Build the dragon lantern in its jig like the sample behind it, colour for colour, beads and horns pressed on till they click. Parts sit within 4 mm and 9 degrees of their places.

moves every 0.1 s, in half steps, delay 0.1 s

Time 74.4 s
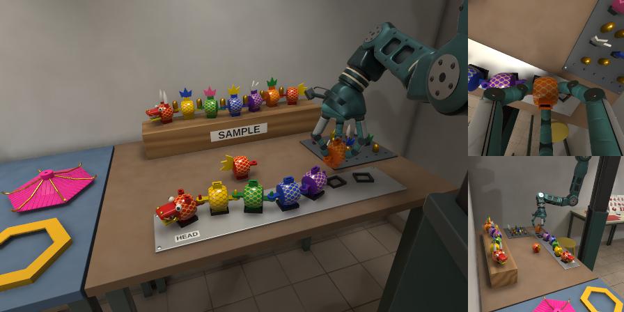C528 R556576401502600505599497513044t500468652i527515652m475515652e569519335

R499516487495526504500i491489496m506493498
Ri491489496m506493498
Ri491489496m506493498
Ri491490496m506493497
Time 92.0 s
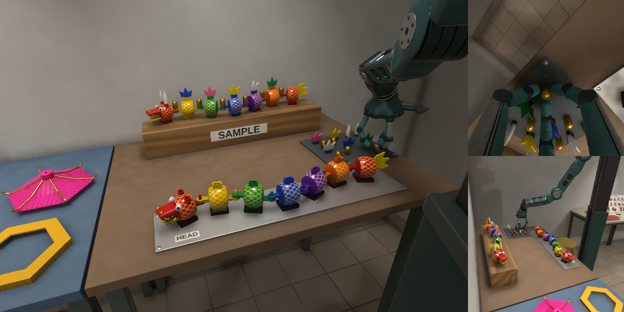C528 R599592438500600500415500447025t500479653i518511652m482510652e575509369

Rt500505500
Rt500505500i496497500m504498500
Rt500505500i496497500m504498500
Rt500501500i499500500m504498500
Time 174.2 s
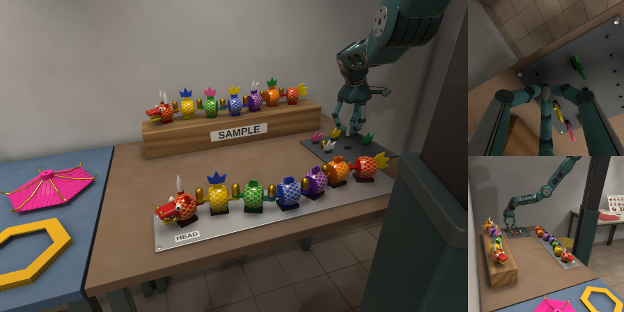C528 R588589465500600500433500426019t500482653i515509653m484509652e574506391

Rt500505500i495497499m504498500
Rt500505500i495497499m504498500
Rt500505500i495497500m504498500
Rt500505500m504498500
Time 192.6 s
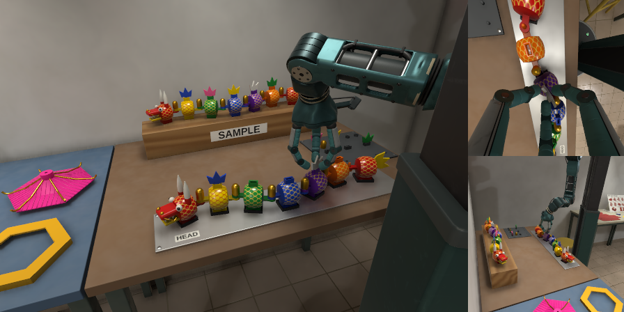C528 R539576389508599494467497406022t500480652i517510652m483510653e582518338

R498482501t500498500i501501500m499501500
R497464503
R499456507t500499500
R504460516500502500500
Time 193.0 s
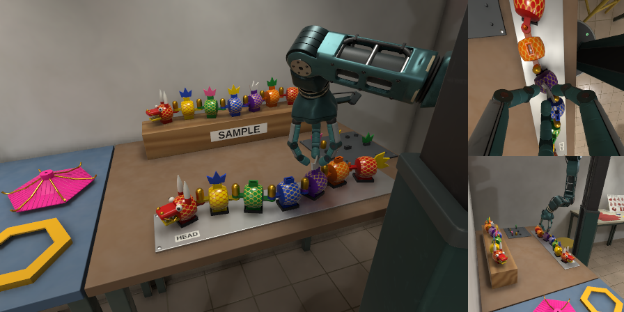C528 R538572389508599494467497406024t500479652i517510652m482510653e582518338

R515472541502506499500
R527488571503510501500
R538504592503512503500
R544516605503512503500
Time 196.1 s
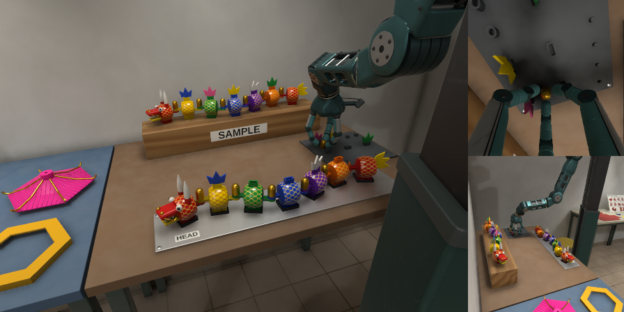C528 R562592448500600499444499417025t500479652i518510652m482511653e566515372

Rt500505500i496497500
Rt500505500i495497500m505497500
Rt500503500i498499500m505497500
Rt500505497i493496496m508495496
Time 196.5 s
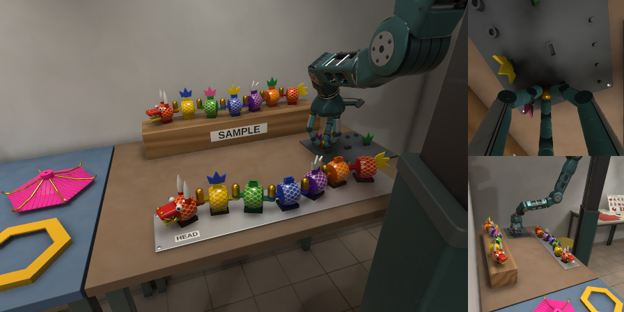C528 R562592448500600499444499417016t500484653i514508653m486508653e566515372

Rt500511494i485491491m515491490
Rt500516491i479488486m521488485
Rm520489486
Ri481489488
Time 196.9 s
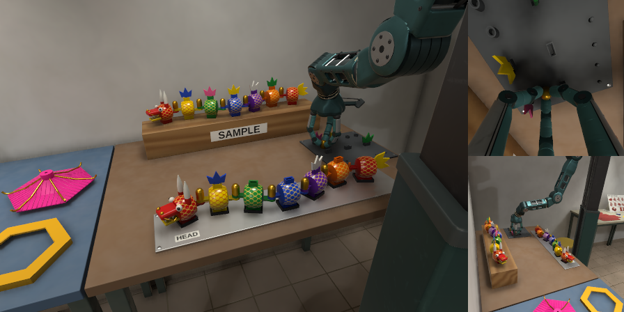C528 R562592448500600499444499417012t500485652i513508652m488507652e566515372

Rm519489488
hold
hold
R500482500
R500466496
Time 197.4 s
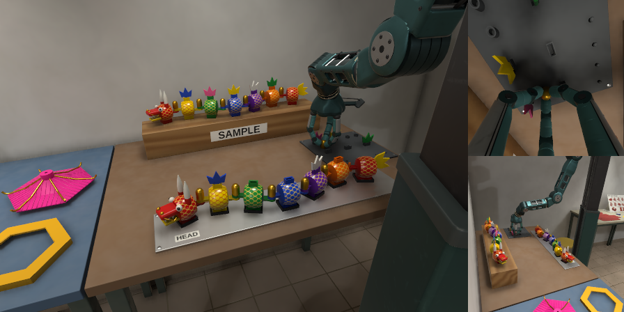C528 R562592448500600499444499417012t500486652i513507652m488507652e566515372

R500464474500504500500
R500470448500510500500
R499470420500514500500
R500464400500516500500
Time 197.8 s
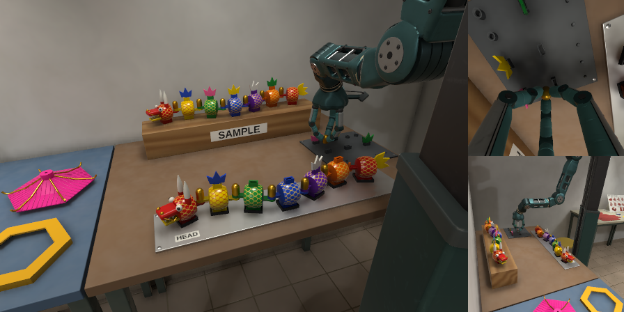C528 R563585443500600500441500419012t500486652i513507652m488507652e567517365

R502464391500518500500
R504470390498518501500
R506482394498518501500
R510492403498516501500
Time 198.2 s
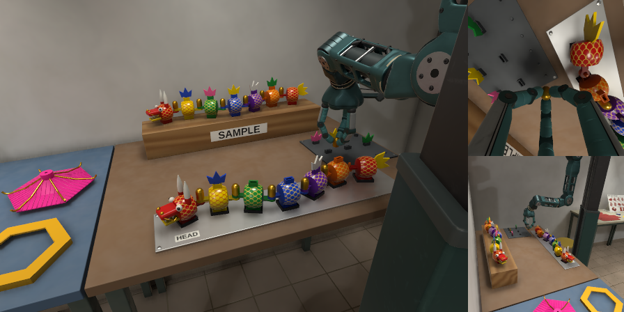C528 R563578420500600500431500428012t500486652i513507652m488507652e572519345

R510502424498512501500
R508508451
R503506477497502499500
hold
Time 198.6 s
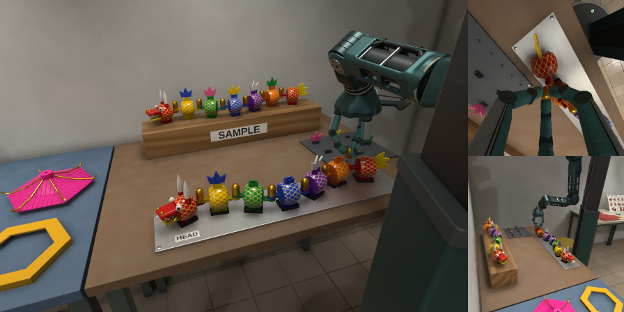C528 R565577404499600500425500434012t500486652i513507652m488507652e577518331

hold
R500502500498500501500
hold
hold
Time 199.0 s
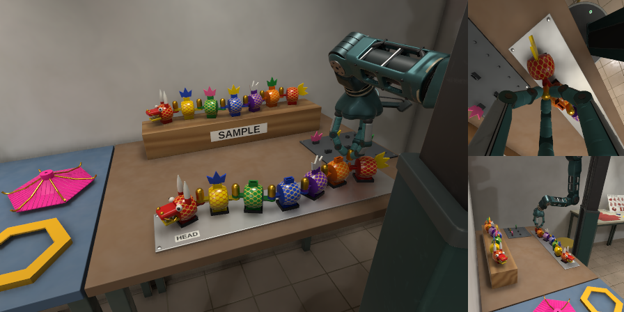C528 R565578403500600499425499434012t500486652i513507652m488507652e577518331

hold
R502506499501500502500t500522487i473483480m527484479
R502512499t500527483i468481474m532481473
R503518497t500527482i468480472m532481472
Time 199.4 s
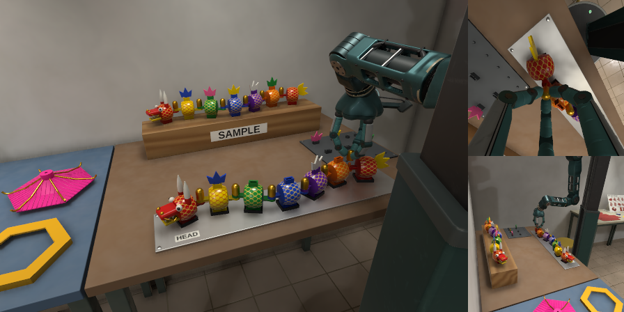C528 R565578403499600499425498434012t500486652i513507652m488507652e577518331

R501520497i468480472m532481472
R500520500500500504500i468480473
R496518502499500507500
R496518500496502510500
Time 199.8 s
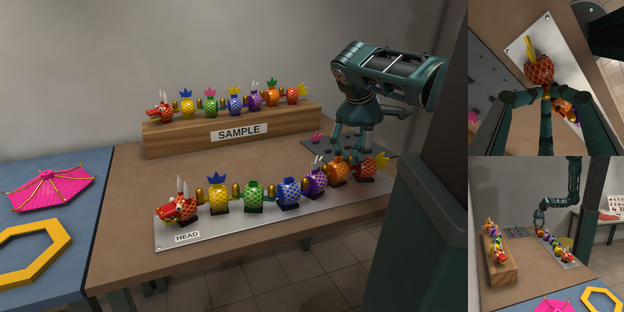C528 R565582402497600499425497434011t500486651i512507652m488507652e577518330

R494520496495500513500
R491526493
R488530492
R486530493
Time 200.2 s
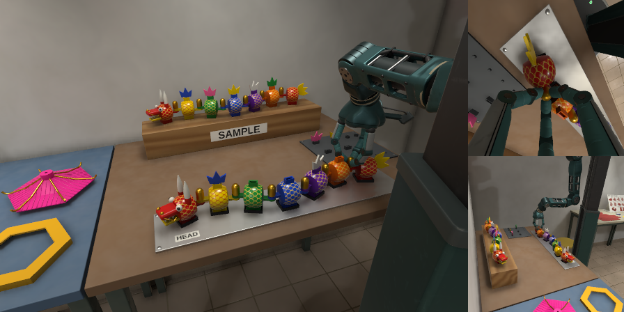C528 R565583403491600498425492434011t500486651i512507651m489506651e576517330

R488528492
R491518495498500496500
R494506496501502491500
R497498497501500491500
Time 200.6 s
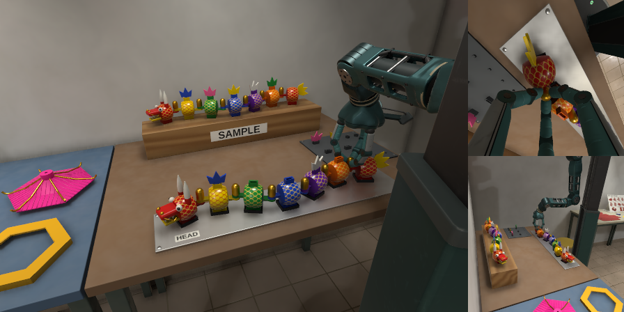C528 R565583403493600498425494434011t500486651i512507651m489506651e576518330

R499490498501500493500
R502490499
hold
hold
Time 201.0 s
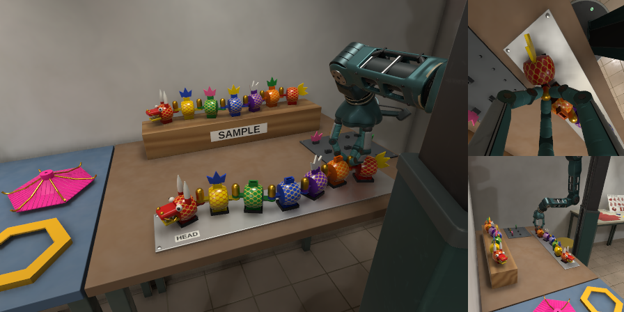C528 R565582403498600499424498434011t500486651i512507651m489506651e577518330

hold
hold
hold
hold
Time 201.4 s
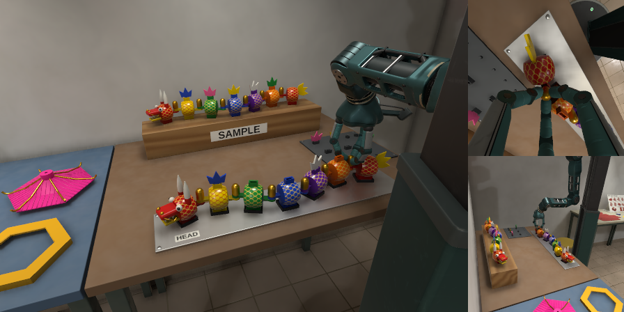C528 R565582403498600499424498434011t500486651i512507651m489506651e577518330

hold
R500504500t500514493i482490489m518490489
R500508500t500499500i499500500m501500500
R500508500i501500500m499500500
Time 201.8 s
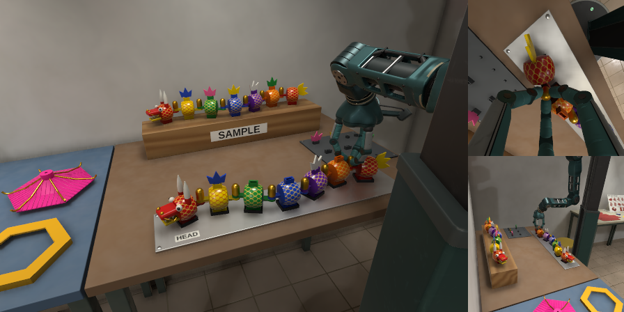C528 R565583403498600499424498435012t500485651i513507651m488507652e577518330

Rt500499500i501501500m499501500
Rt500500499
hold
Rm500500499
hold
R500498500t500499500i500500499m499500499
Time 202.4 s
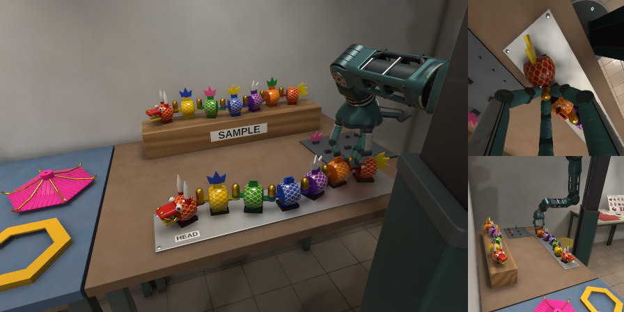C528 R565583403498600499424498435016t500483651i515508652m487508652e577518331

R500482500i501500499
R503464501
R510458513501498497500i501501500m498501500
R521462530t500499501i502501501m497502501
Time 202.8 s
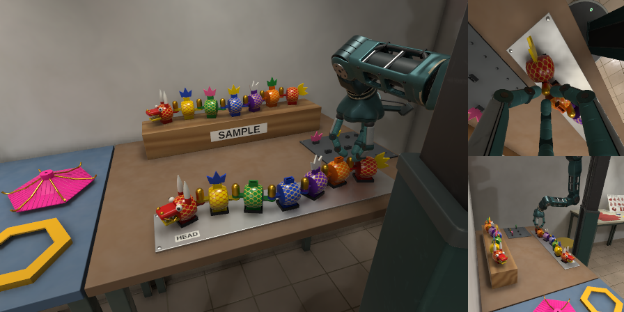C528 R566578403498600499425498434018t500482651i515509651m486508651e577517330

R537470558499498498500t500498501i502501501
R553478582499496498500t500498501i502501501m498501501
R564490597501494497500m498501501
R568502602501494497500t500499501
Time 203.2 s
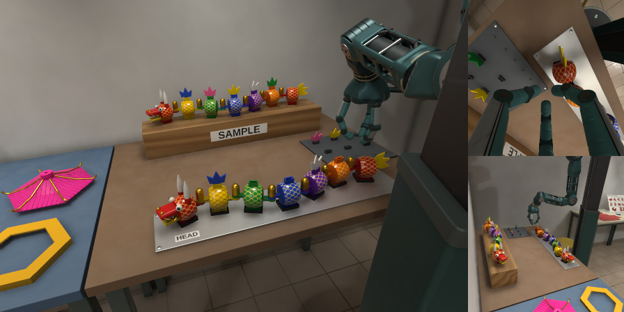C528 R575572417500600499426499432022t500480652i517510652m483510652e573519338

R566510602501494497500
R565514601502494499500
R563522595502494499500
R558530587502494499500
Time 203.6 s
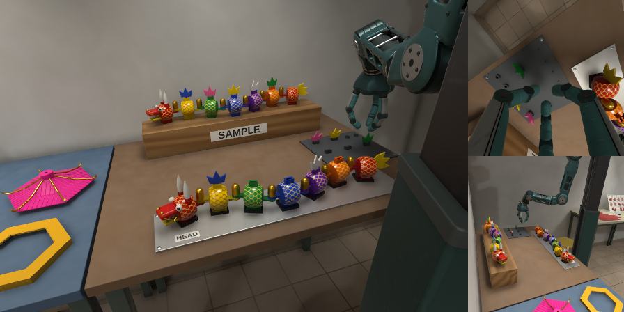C528 R589575438500600499429500429024t500480653i517510652m482510652e572518358

R541532563502494499500
R527530539
R511518517
hold
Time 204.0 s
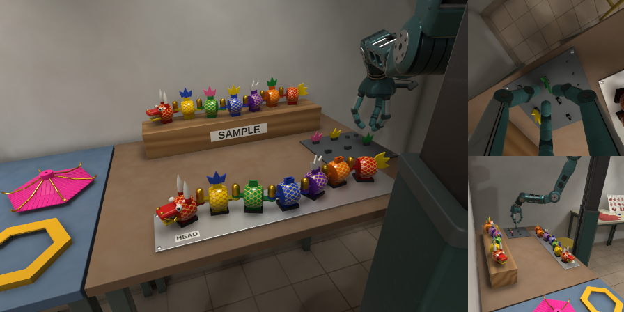C528 R598581450500600500432500427024t500480653i517510652m482510652e575515372

hold
hold
hold
hold
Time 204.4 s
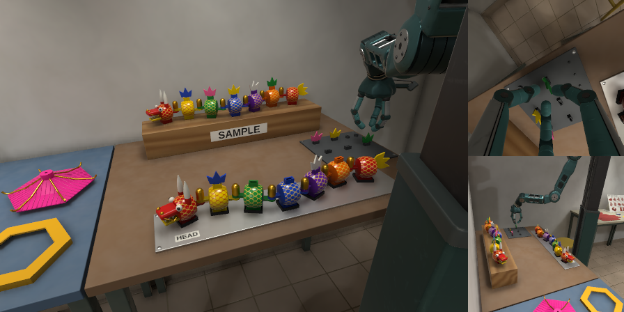C528 R597581450500600500432501427024t500480653i517510652m482510652e575514373

R500502500
hold
R500500500
hold
R500502500
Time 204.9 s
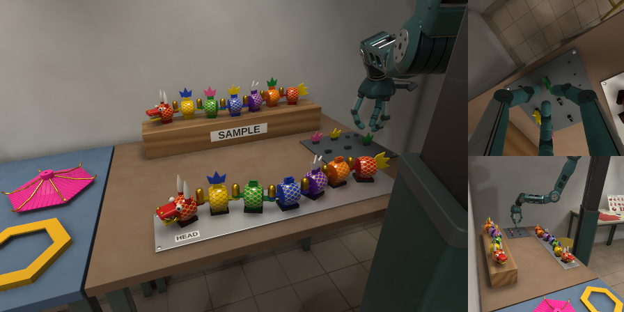C528 R597581451501600500432501427024t500480653i517510652m482510652e575514373

R499516498
R501530497501500502500
R501536497
R500536500
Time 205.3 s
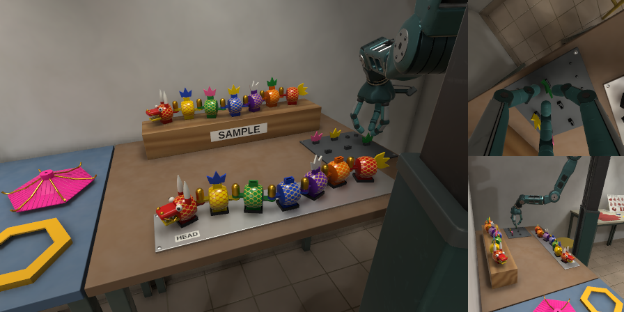C528 R597586450500600500432500427024t500480653i517510652m482510652e576514373

R500530500
R500520500
R500510500
hold
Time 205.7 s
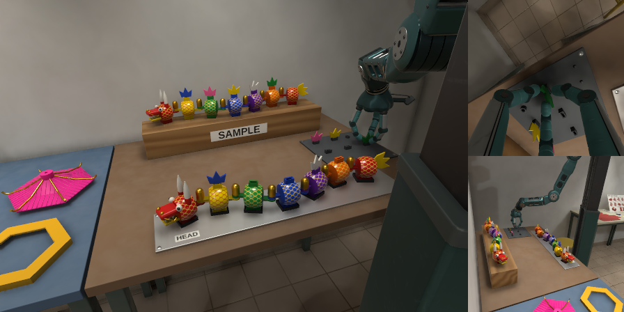C528 R597591450500600500432500427024t500480653i517510652m482510652e576514375

hold
Rt500503499i499499500m502499500
Rt500506499i497498500m504498500
Rt500505500
Rt500504500i496498500m504498500
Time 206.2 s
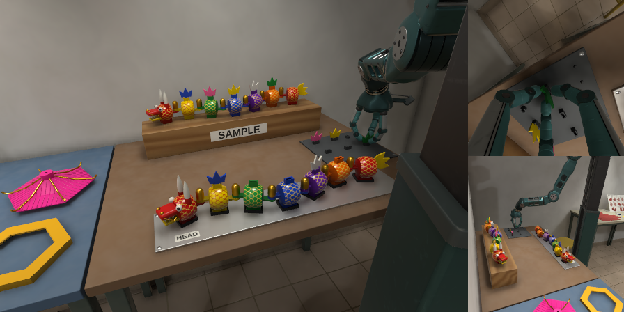C528 R597591450500600501432500427017t500484652i515509652m485509652e576514375

Rt500504500i496498500m504498500
Rt500505500m504498500
Ri496498500m504498500
Rt500504500i496498500m504497500
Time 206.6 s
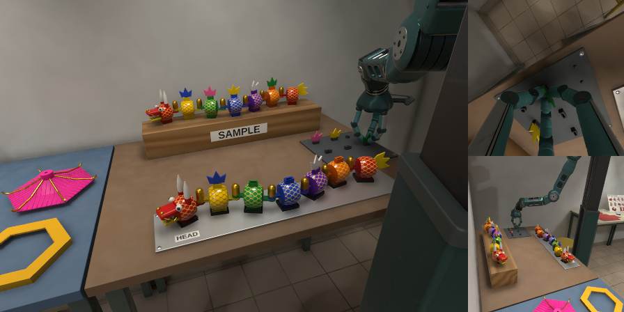C528 R597591450500600501432500427009t500488652i512507652m488507652e576514375

Rt500499500i500500501m504497500
Ri501500500m505497500
Rm505497500
Rt500503499i495497498m503498498
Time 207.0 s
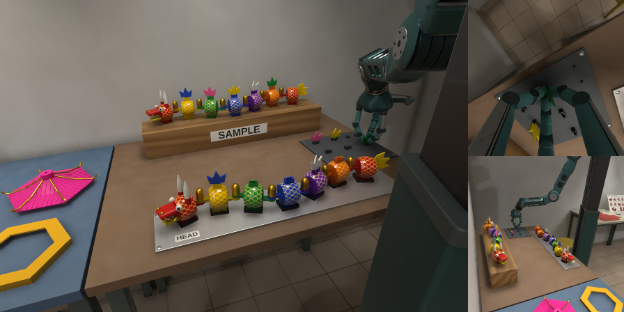C528 R597591450500600501432500427007t500488652i512507653m492505653e576514375

Rt500507497i490494495m507496495
Rt500510496i486492493m510494492
Rt500507497i489494494m509495494
hold
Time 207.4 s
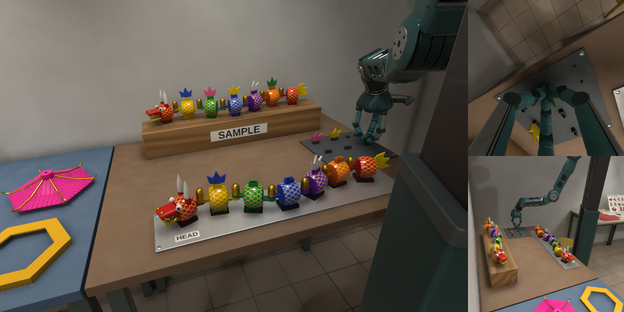C528 R597591450500600501432500427002t500492651i511506653m493504652e576514375

Ri489494494
hold
Rm509495494
hold
Rt500506497i488493493
R499498498m510494494
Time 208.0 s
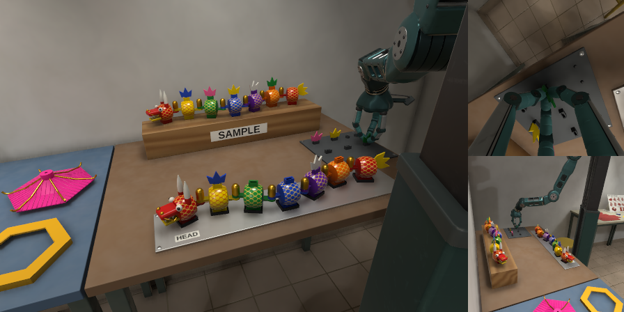C528 R597591450500600501432500427002t500492651i511506653m494504652e576514375

R499480498
R498462496
R486458482
R468462464500498500500
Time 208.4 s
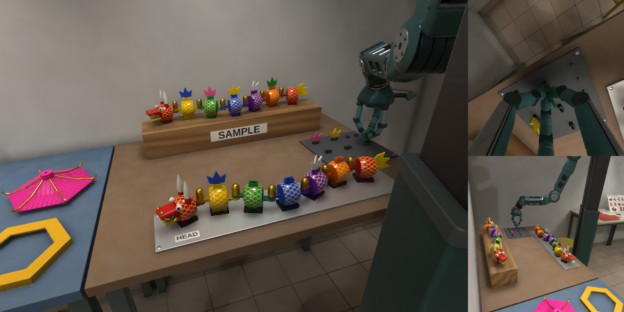C528 R597586450500600501432500427002t500492651i511506653m494504652e576514373

R444464437499494498500
R427460418499494498500
R420462406498494501500
R418462402498494501500
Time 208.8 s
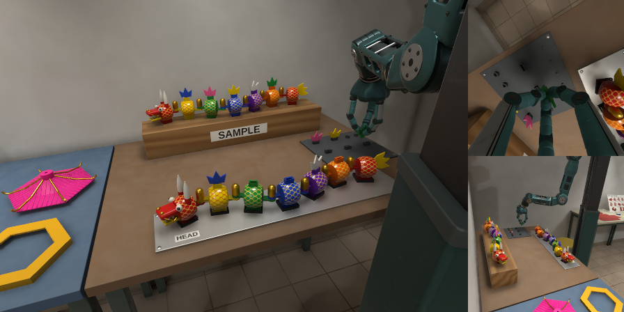C528 R584578435501600501434501425001t500492651i511506653m494504652e572518358

R418466402498492501500
R418470402499492503500
R420478401497492503500
R426488405497492503500
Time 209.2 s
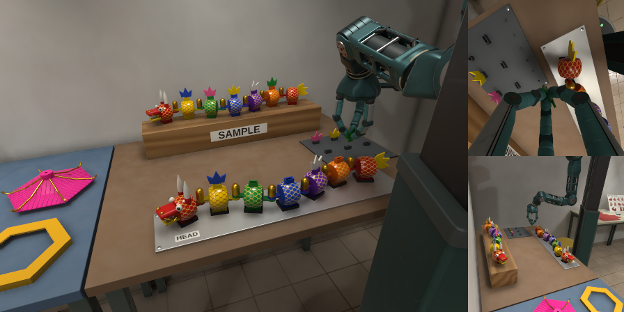C528 R567571414500600501439501421001t500492651i511506653m494504652e573519338

R443500424497494503500
R461508449497496503500
R480508474
hold
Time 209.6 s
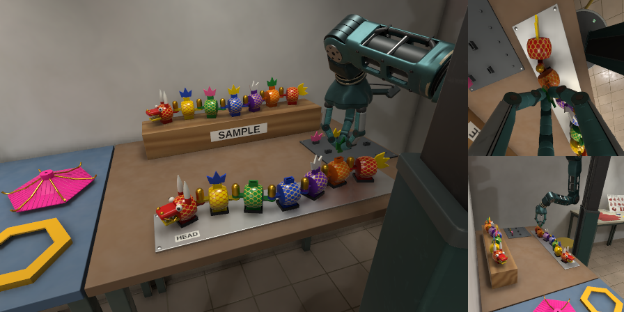C528 R556570399499600500442499419001t500492651i511506653m494504652e581517330

R498502501
hold
hold
hold
hold
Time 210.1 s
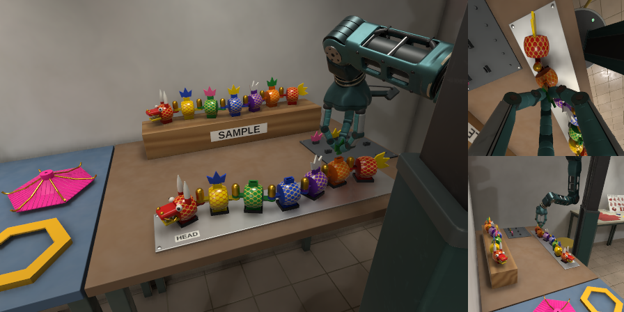C528 R556571399499600499442498419001t500492651i511506653m494504652e581517329

R499502503492500492500
R498504505486500486500
R498506505486500488500
R499510503492500492500
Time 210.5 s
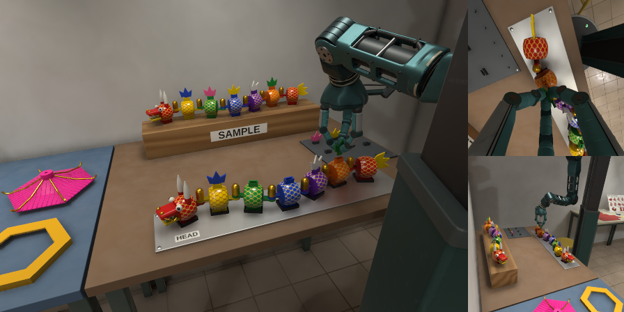C528 R556571400504600493442497419001t500492651i511506653m494504652e579518333

R500514500
R500514500
R500516500500500500500
R500514500
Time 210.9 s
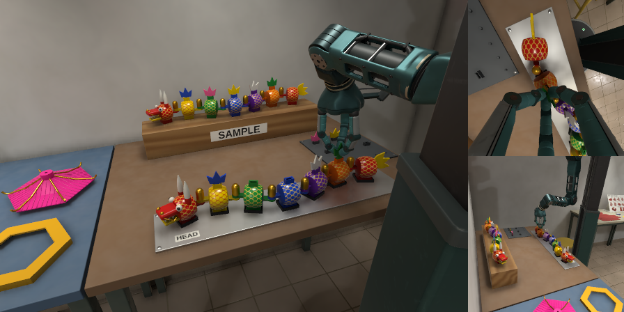C528 R556574400507599491442496419001t500492651i511506653m494504652e578518336

R500508500
hold
R500500500
hold
Rm509495494
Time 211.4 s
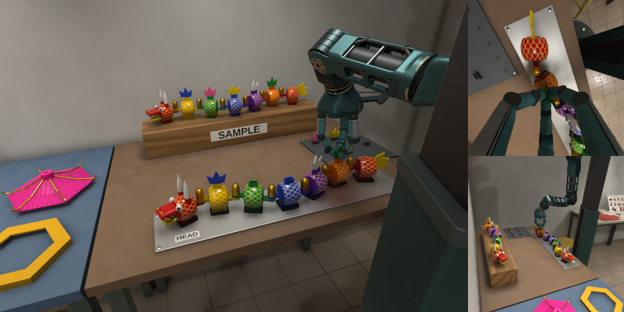C528 R556576400507599490442496419001t500492651i511506653m494504652e578518336

Rt500502498i492496495m505497496
Rt500494500i500500498m496502499
Rt500489501i505503500m490506501
Rt500489502i506504500m489506501
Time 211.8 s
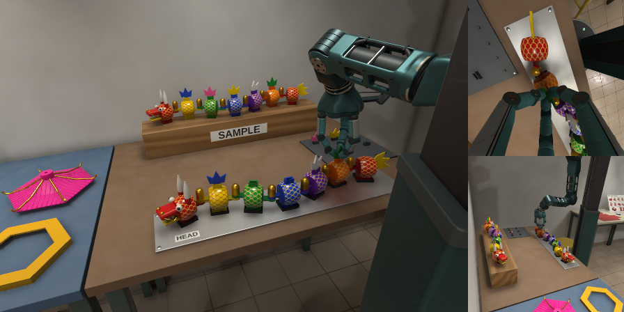C528 R556576400507599491442496419003t500491651i511506652m493504651e578518336

Rt500492502i506503501
Rt500497500i503502500
Rm499500500
Rt500501500
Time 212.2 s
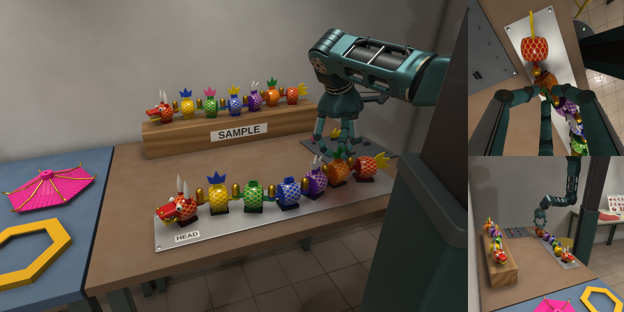C528 R556576400507599491442496419023t500480653i517510652m483510652e578518336

hold
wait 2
R499482503t500498499i501500500m499500500
R498462505
R500456511t500499500
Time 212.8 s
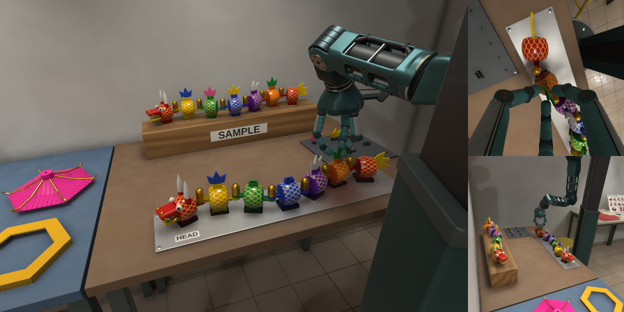C528 R555573400507599491442496419023t500480652i517510652m483510652e578518336

R506460519
R517472547500504504500
R532484578499506507500
R541498600499508509500
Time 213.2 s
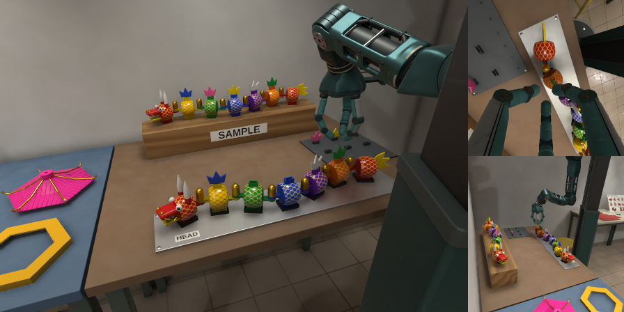C528 R558566407504599490440495420024t500480653i518510652m482510652e575519339

R544508612502508510500
R543518614504506509500
R542524612504506509500
R542530612505506511500
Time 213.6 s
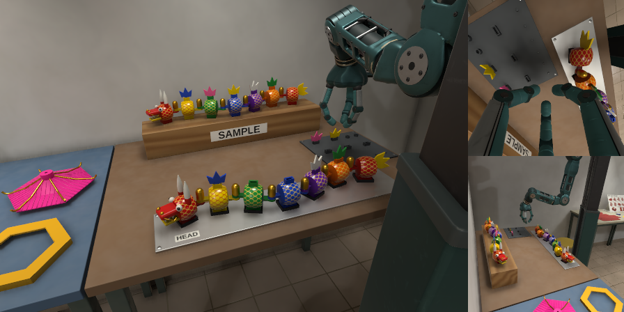C528 R567568431497599491437491423024t500480653i518510652m482510652e569518356

R541534611505508513500
R537540606504508514500
R532544597503506512500
R522542573504504509500
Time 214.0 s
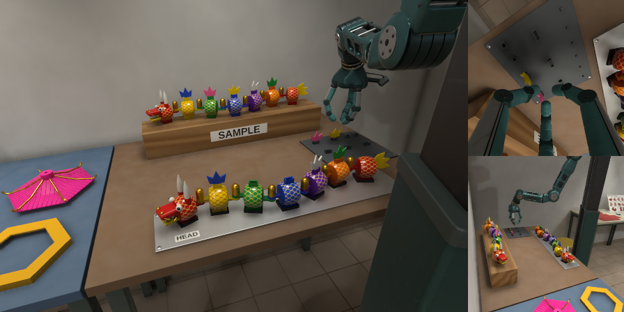C528 R575576454486599492434485427024t500480653i518510652m482510652e571513377

R510534546503504507500
R502518521
R498504505503500501500
hold
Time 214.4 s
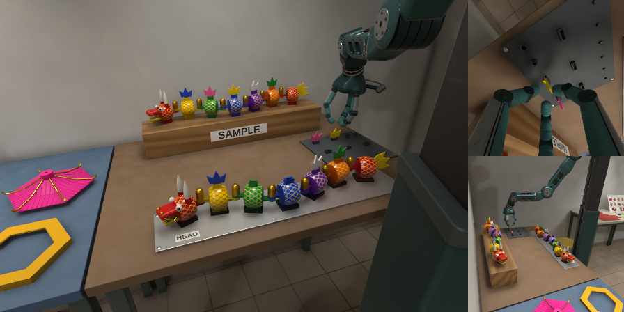C528 R578581463482598494433483428024t500480653i518510652m482510652e574507390

hold
hold
hold
hold
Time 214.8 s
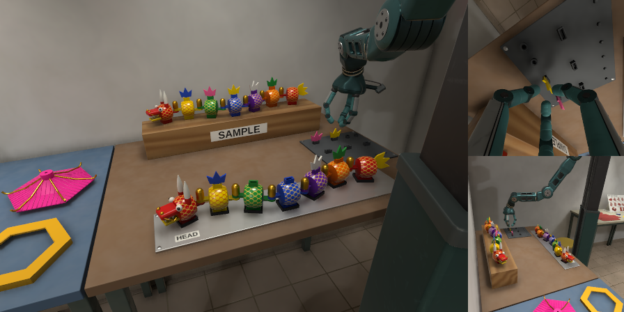C528 R578581463482598494433483427024t500480653i518510652m482510652e573507389

R497516497
R496532495
R494538496
R495536498
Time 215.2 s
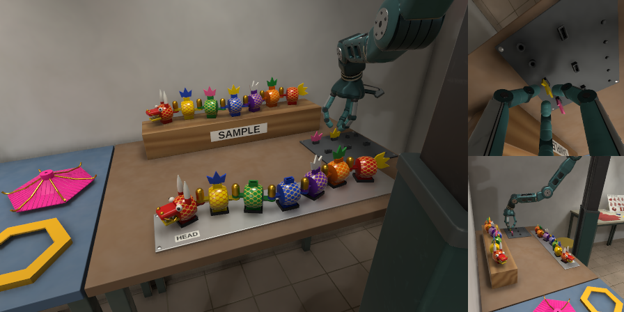C528 R577586462482598494433483427024t500480653i518510652m482510652e573507390

R495530498
R496522500
hold
hold
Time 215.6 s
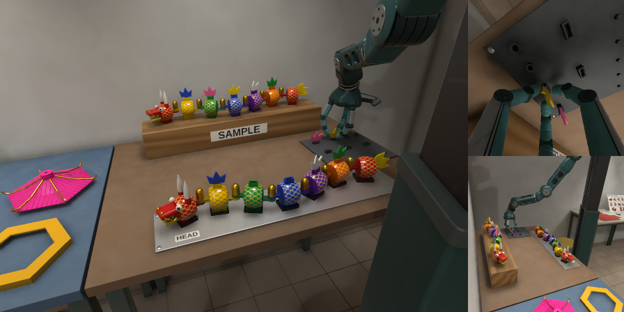C528 R576592462482598494433483427024t500480653i518510652m482510652e573505392

R500500500
hold
Rt500503500i498499500m502499500
Rt500505500i496498500m504498500
Rt500505500
